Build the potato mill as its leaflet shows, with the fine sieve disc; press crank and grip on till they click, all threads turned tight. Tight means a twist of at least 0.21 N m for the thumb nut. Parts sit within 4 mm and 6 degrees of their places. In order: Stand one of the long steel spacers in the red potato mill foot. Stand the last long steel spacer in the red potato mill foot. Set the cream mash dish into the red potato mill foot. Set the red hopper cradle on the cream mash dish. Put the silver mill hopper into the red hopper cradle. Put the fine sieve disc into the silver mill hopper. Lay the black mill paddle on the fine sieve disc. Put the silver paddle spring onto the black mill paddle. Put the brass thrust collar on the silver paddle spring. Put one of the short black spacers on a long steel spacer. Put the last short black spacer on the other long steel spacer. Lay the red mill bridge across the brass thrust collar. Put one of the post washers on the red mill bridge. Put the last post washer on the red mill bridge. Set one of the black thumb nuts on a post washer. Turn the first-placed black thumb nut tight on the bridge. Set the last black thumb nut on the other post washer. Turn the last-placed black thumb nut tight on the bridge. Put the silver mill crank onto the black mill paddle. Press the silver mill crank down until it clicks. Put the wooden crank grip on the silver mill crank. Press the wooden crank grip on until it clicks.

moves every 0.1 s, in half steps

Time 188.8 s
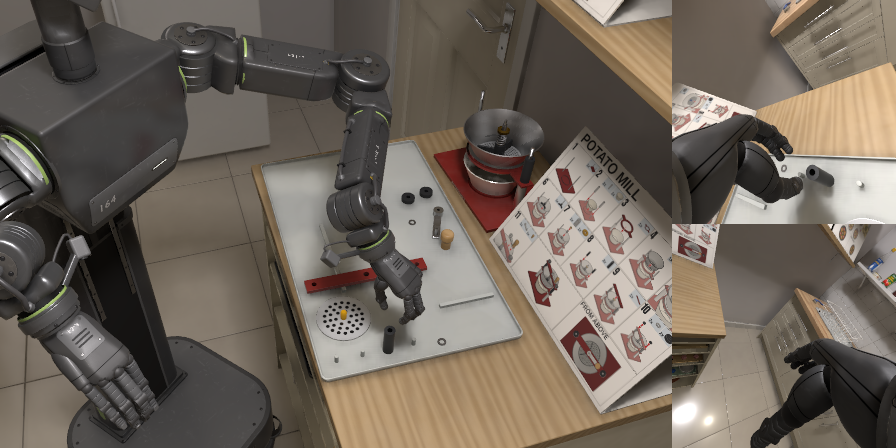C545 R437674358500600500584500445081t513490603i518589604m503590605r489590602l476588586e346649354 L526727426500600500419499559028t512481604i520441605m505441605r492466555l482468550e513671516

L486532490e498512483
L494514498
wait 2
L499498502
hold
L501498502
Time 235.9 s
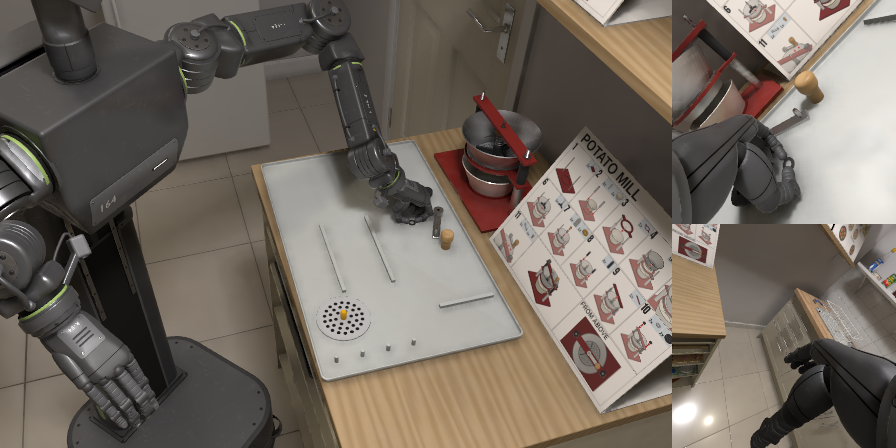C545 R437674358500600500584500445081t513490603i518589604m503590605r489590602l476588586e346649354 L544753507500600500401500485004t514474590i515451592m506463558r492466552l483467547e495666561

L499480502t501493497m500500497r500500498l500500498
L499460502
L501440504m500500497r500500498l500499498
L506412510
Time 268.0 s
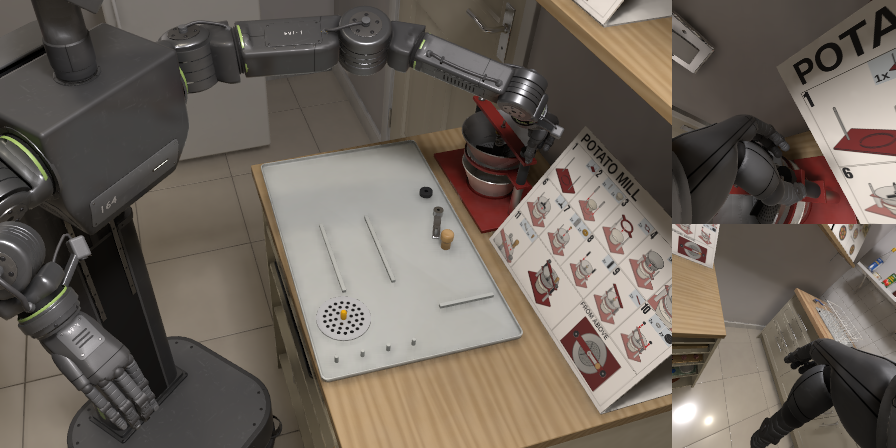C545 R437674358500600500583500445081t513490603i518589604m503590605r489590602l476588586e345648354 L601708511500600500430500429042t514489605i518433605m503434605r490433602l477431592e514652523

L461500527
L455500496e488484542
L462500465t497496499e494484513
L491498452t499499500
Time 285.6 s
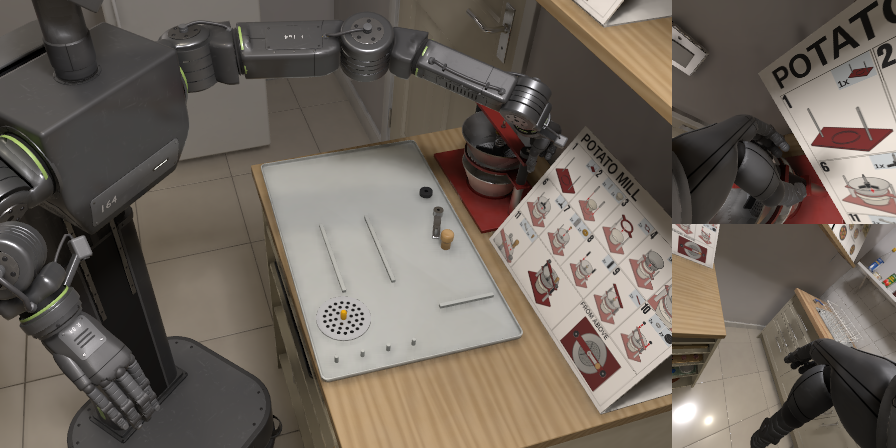C545 R437674358500600500583500445081t513490603i518589604m503590605r489590602l476588586e346648354 L602708505499600500430500428042t513488604i517434605m503433605r489432602l477431592e515653517

L483498562r500501500
L468498549
L464500534
L471500521t496496500
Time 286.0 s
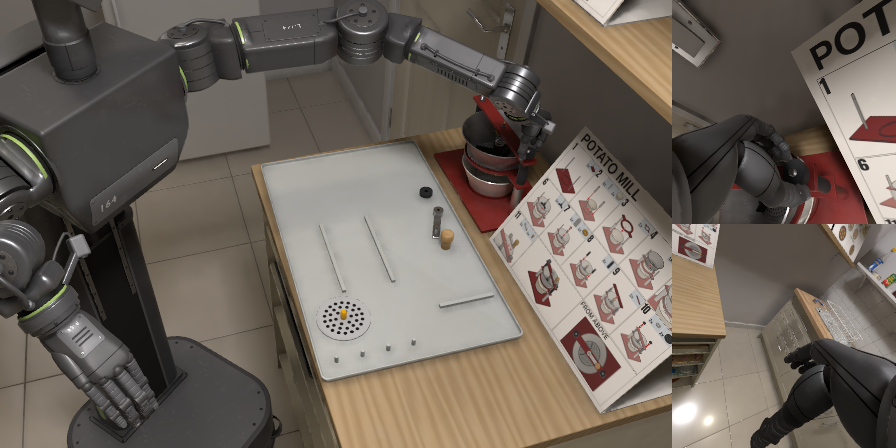C545 R437674358500600500583500445081t513490603i518589604m503590605r489590602l476588586e345648354 L598708514500600500430500428045t515492604i517434605m503434605r489433602l477431592e513651529

Lt496495500
Lt499498500
hold
hold
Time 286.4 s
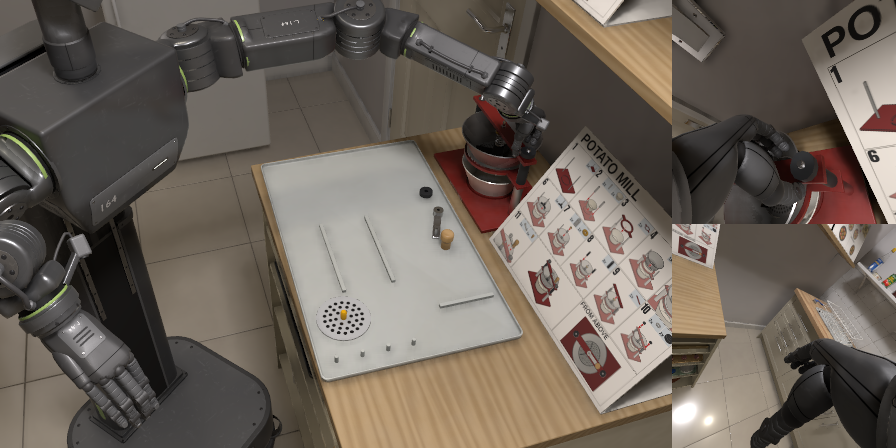C545 R437674358500600500584500445081t513490603i518589604m503590605r489590602l476588586e346648354 L597708516500600500430500428041t512487604i517434605m503434605r489433602l477431592e512651531

L481498478
L471496457e501488496
L489496449e508494471
L520498452e513504437
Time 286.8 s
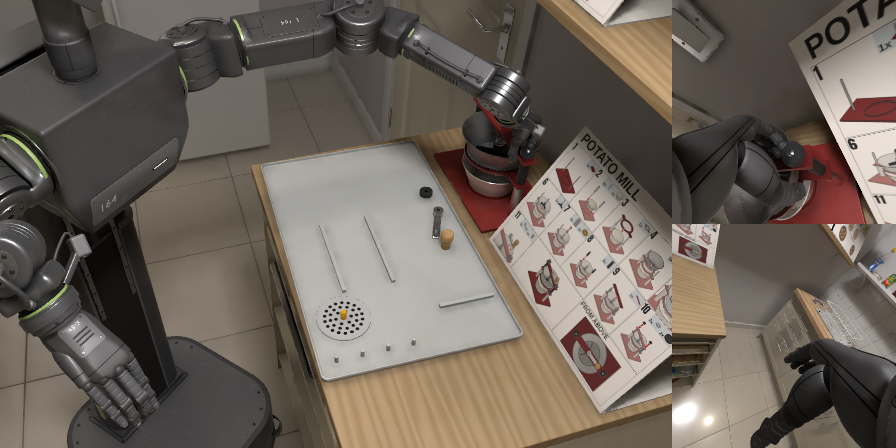C545 R437674358500600500584500445081t513490603i518589604m503590605r489590602l476588586e346648354 L594708510500600500430500428043t512487604i517431606m503434605r489433602l477431592e512650531

L539500451e521516408
L541500451
L532500490
L521498535
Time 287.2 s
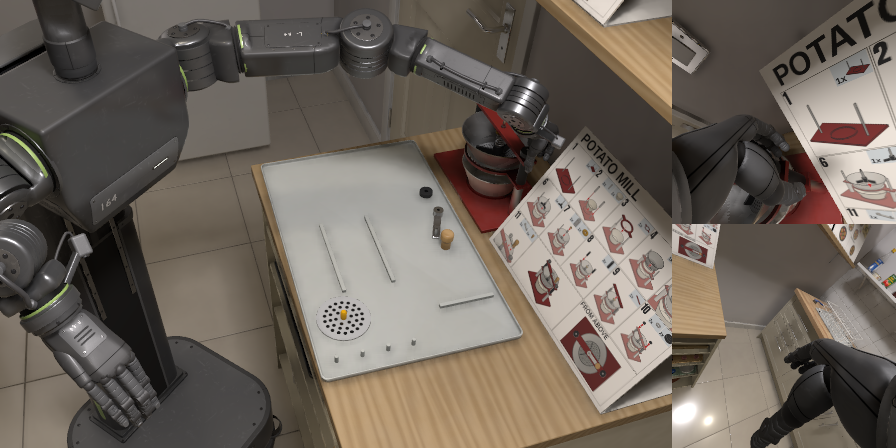C545 R438674358500600500584500445081t513490603i518589604m503590605r489590602l476588586e346648354 L601708503499600500430499428042t512487604i517434605m503433605r489430602l477431592e515652516

L502496561r501504500
L482498564r500501500
L468498549
L462500531
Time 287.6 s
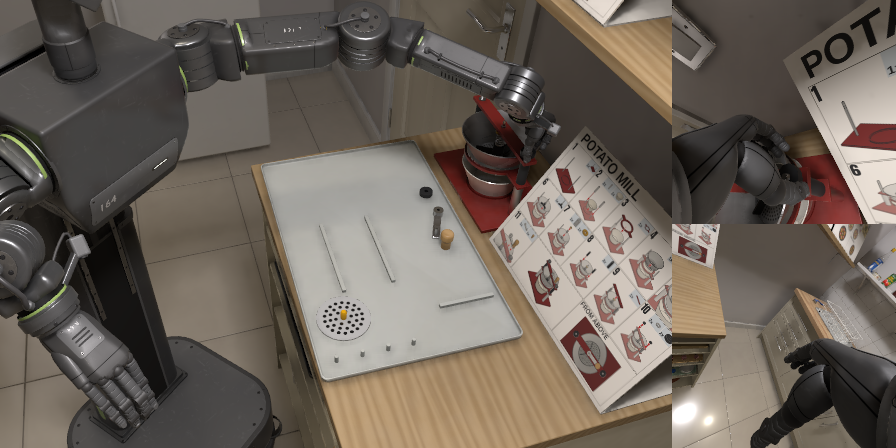C545 R437674358500600500583500445081t513490603i518589604m503590605r489590602l476588586e345648354 L600708513500600500430500429044t518490605i517434605m503434605r489433602l477431592e514652525

L456500500
L459498468t496496500
L486498453t499499500
L520498450e514502435
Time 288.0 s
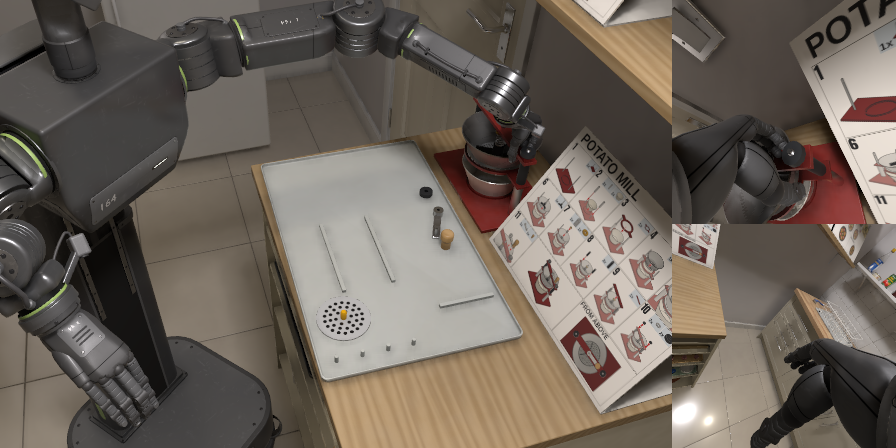C545 R437674359500600500584500445081t513490603i518589604m503590605r489590602l476588586e346648354 L594708510500600500430500428042t512488604i517431606m503434605r489433602l477431592e512650531

L537500448
L541498451
L532498490
L521498535
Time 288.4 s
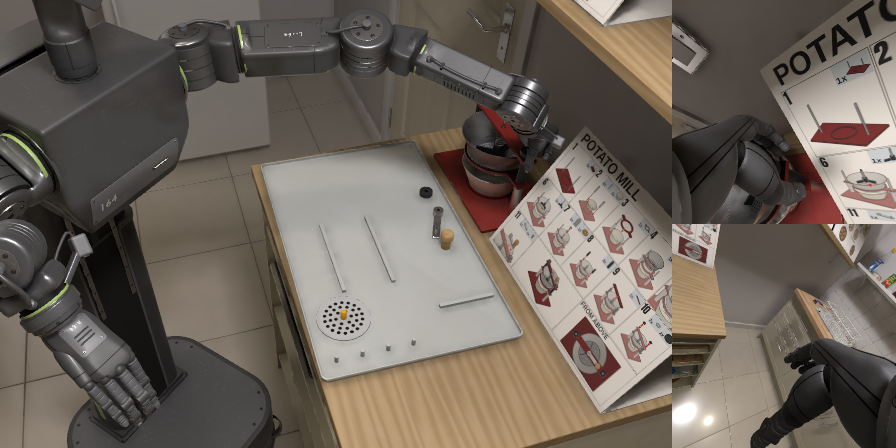C545 R437674358500600500584500445081t513490603i518589604m503590605r489590602l476588586e346648354 L601708504499600500430500428042t512488604i517434605m503433605r489430602l477431592e515653516

L502498561r501504499
L482498564r501501500
L468498547
L461500529r500499500
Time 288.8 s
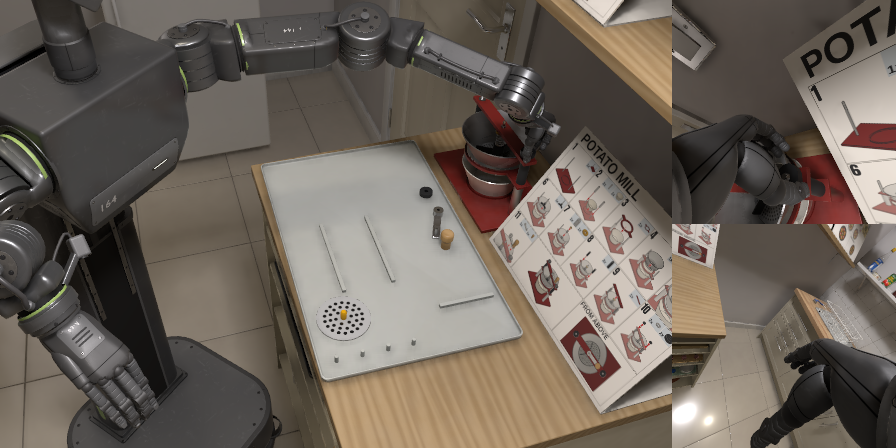C545 R437674358500600500583500445081t513490603i518589604m503590605r489590602l476588586e345648354 L600708513500600500430500429044t518490605i517434605m503434605r490433602l477431592e514652525

L456500500
L459498468t497496500e495488517
L486498453t499499500e507494475
L520498452e516504436
